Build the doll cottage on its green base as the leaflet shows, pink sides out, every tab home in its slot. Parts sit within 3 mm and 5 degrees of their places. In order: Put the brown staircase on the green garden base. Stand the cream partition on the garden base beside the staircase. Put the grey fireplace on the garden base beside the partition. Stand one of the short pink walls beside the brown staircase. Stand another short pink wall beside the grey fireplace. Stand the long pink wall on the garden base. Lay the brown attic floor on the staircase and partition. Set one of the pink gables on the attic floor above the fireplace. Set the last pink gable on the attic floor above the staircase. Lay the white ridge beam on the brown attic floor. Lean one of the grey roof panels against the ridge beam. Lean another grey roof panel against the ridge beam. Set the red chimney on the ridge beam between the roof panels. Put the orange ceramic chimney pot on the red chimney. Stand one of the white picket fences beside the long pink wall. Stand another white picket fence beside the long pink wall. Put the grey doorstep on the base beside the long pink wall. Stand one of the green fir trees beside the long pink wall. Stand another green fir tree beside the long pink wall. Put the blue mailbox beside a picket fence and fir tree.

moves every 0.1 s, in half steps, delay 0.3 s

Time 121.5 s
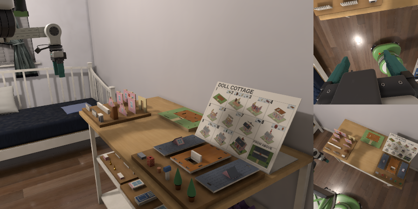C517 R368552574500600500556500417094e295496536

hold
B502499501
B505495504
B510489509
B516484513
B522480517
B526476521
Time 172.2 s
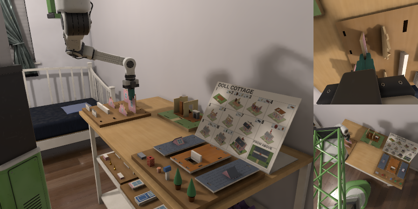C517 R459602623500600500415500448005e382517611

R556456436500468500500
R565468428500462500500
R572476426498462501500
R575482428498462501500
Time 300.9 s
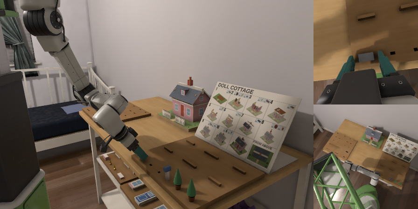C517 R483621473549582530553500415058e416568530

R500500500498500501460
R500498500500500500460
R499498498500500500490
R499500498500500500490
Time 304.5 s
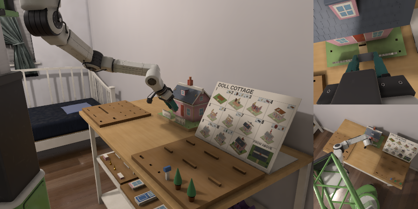C517 R527607579549582529552500414041e420532569

R513528506
hold
hold
hold
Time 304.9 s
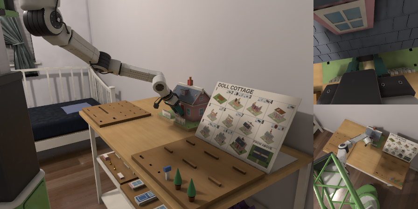C517 R534616585549582530552500415041e429534564

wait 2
R503500501
R506500501
R504500500
R502500499
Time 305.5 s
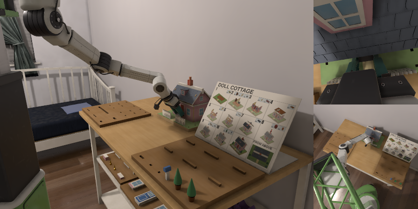C517 R534617585549582530552500414041e429534564

R500508500
R500516500
R499520498
R499518498
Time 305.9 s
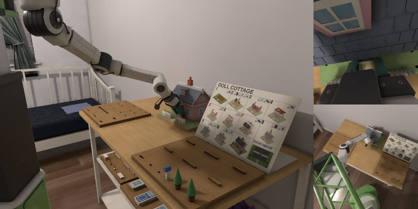C517 R534617585549582530552500414041e430534563

R499512498
hold
hold
R499502498500500500517
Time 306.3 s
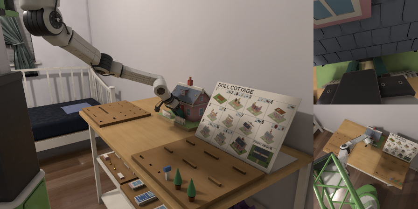C517 R534621585549582530552500414041e431536561

hold
hold
hold
hold
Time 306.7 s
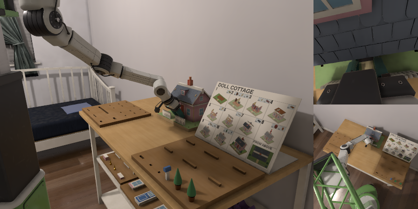C517 R534621585550582530552500415041e431536561

hold
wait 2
R490480495
R477458486e463484528
R463438476e444478538
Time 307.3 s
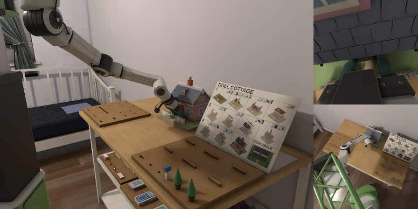C517 R534621585549582530552500414058e431536561

R456428461e438482537
R457428440500500500500e443488526
R463438419e457494515
R471452402502500499500e478504502
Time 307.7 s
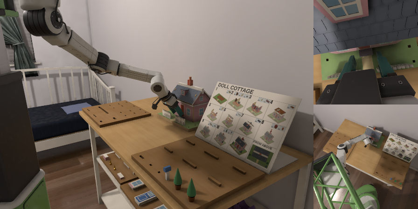C517 R529611581550582530552500415058e420533568

R480464394502500499494e496514493
R488476387502500499500e511520484
R493484384501500497500e521526477
R495488384e532528472
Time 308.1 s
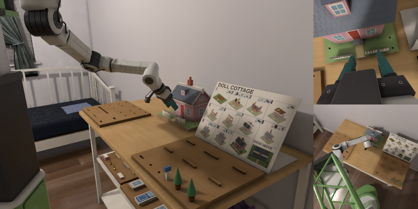C517 R521599563550581531552500414058e414533570

R498494385502500499500e541530467
R500494384503500498500e546528461
R500494384e548528456
R498494385501500497500e550528452
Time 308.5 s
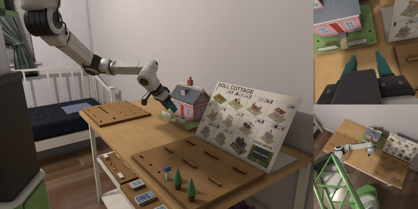C517 R520596539552580531552500414052e420539564

R499496387e554528447
R498496385502500499500e557528440
R498494385503498498500e558526435
R498494385502500496500e555522430
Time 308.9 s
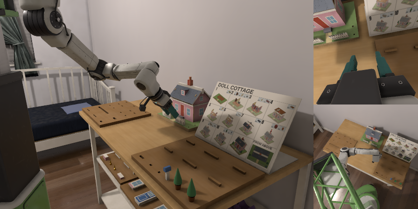C517 R519595514553578532552500414052e431545554

R499494387501500497500e554518425
R499494387501500497500e554516421
R499494387502500496500e552514415
R498494385e550510411
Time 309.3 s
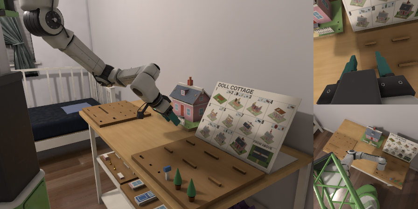C517 R519593490554577533552500415052e443550539

R498494385501500497500e548504408
R498496385501500497500e544498406
R498498385501500497500e539494402
R499502387502500496500e533492399
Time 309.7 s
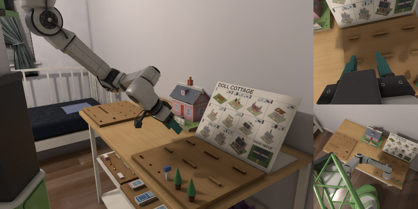C517 R519592465555576534552500415052e454552520

R499508390e526490398
R498524392501502497500e517490399
R499538398501502497500e507492403
R500550422e497498421
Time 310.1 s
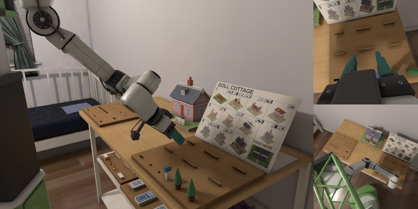C517 R518593441557574536553500415052e461550498

R501556450e492502446
R501550476
R502534492499500498500
R502518499
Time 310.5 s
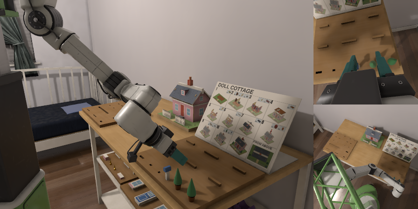C517 R518601421557573536553501415052e461550480

hold
hold
hold
R498512501
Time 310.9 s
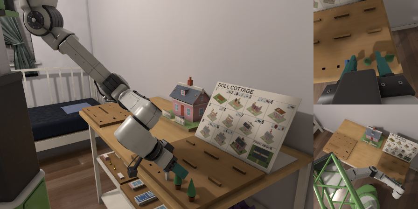C517 R518608419558573536553500415052e460550478

R498526501
R500536500500502500500
R500540500500502500490
R500536500
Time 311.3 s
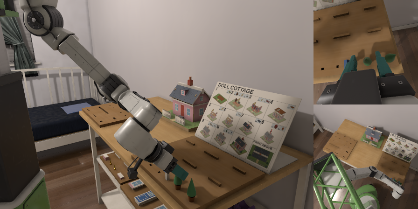C517 R518611420558573536553500415052e459551477

R499528498
R500516500
R500506500
hold
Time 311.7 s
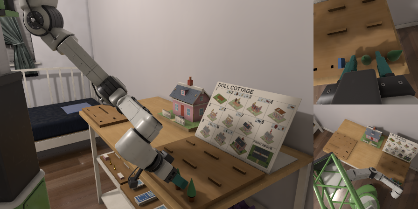C517 R518618419558573536552500415048e457552476

R500500500500500500460
R500500500500500500460
R500498500500500500467
hold
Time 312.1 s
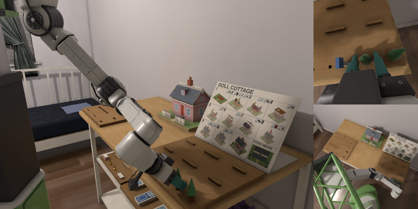C517 R518619419558573536552500415033e457553475

hold
hold
R500484500
R500468500
R499448503e515488516
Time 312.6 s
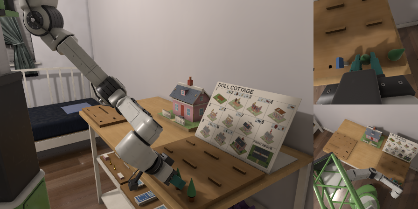C517 R518619419558573536552500415026e457553475

R498436511e519488526
R498428534e515494550
R497428563e508502573
R495444589e499506591
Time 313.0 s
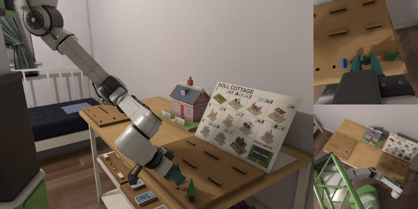C517 R518611420558573535552500414026e460551480

R492464602e487512598
R491480610e476512600
R493490611e469510600
R493496611e462506600
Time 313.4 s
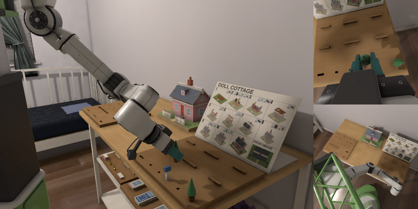C517 R517597435558573535552500414026e460552498

R491500612e458504598
R492502614e454498596
R493502611e453490594
R493502611e451484590
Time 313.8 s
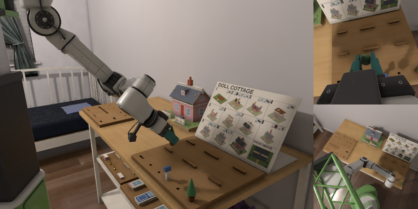C517 R515595458559573535552500414026e452554520

R493502611e447480588
R493502611e445476585
R493502611e444470580
R493502611e442468577
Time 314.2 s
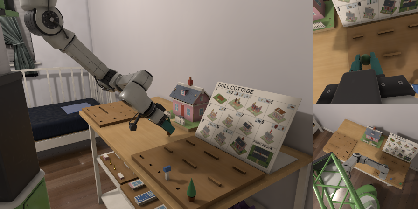C517 R513596482558573535552500415026e441551540

R493502611e441464571
R491500610e440462566
R490500611e439460560
R491502612e440458555
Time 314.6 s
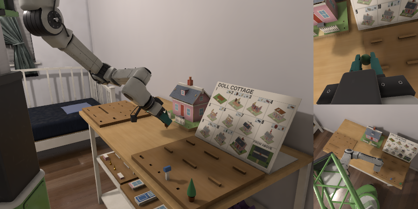C517 R512596506558573536552500415026e429544556

R493502611e441456549
R493502611e444458543
R493500611e448458538
R493500611e452456533
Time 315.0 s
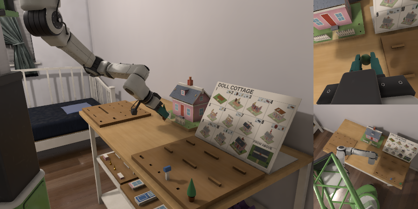C517 R510597527558573536552500415026e419537566

R493500611e457456530
R491500610e462456526
R491502610e469458522
R493502611e477458519
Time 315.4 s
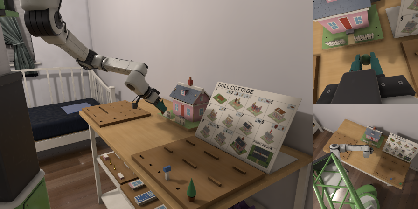C517 R509597554558573536552500415026e406526575

R495506612e487460517
R499510610e501464513
R505514608e514466510
R513524606e534474505
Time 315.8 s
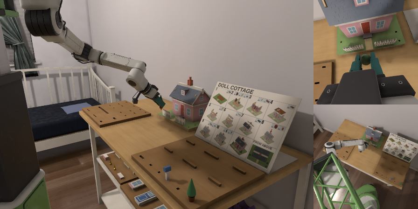C517 R507598578558573536552500415026e401517580

R520536599
R531546582
R538554564
R537550540
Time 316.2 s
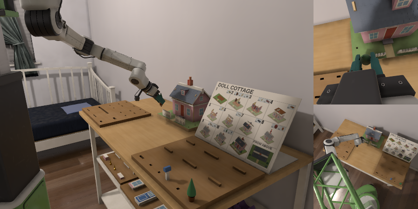C517 R509602601558573536552500415026e408512581

R532538525
R518520510
R507506503
hold
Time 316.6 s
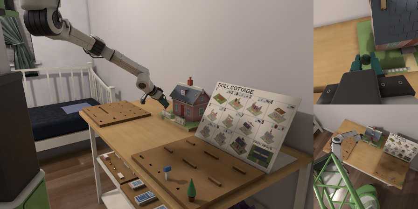C517 R516613614558573536552500415026e425514576

hold
hold
hold
R499502498
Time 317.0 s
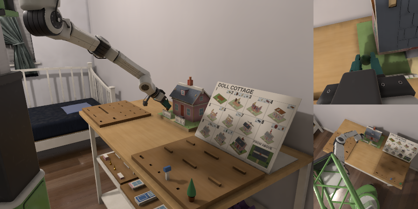C517 R518614615558573536552500415026e427515575

R499504498500502500500e493510500
R499508498e491518496
R500514500e496522493
R502518499e501524490
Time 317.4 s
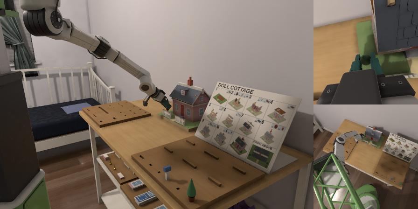C517 R518615615558573535552500414026e426516575

R502518499e501522490
R500510500
hold
hold
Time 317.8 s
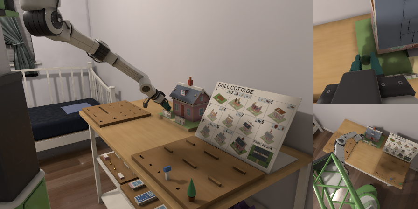C517 R518618615558573535551500414026e426520573

R498502501500500500518
hold
hold
hold
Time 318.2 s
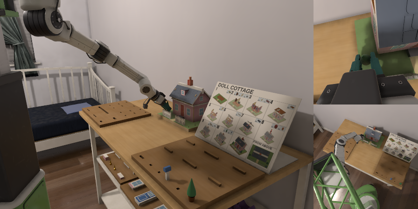C517 R518619615559573535551500414026e426521573

hold
hold
hold
hold
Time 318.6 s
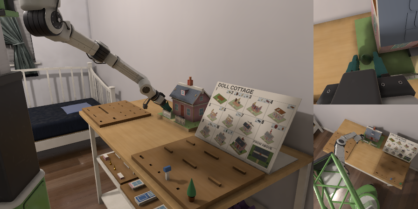C517 R518619615559573535551500414044e426521573

R488484489
R473468479e442486525
R461448468e409488529
R456440452e403488526
R463438431e411494516
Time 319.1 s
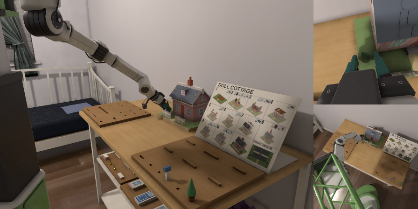C517 R515616613559573535551500414044e420519575

R473448413
R485462398
R495472392498500501508e472528489
R502482387e493532485
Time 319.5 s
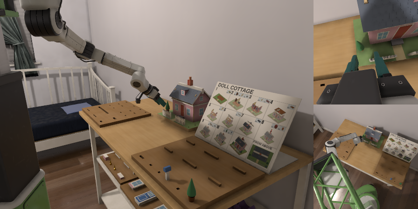C517 R507604599559573535551500414044e401519579

R507488389e506536484
R512492388e519540481
R512494388e527540478
R512494388e533540474
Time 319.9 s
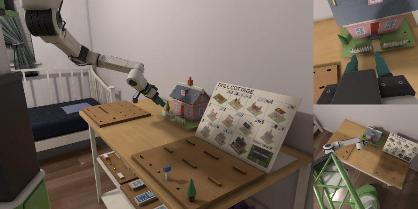C517 R507599576558573535551500414052e398526576

R515494389e541540472
R515494389e546540468
R513494390e551540465
R513494390e555540460
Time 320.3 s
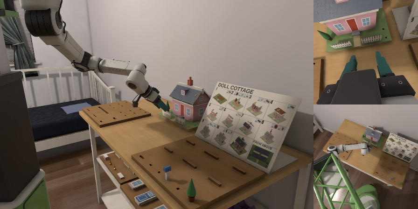C517 R510598552558573535551500414052e404534571

R513494390e558538456
R513494390e560538450
R513496390e562538444
R513494390e563536439
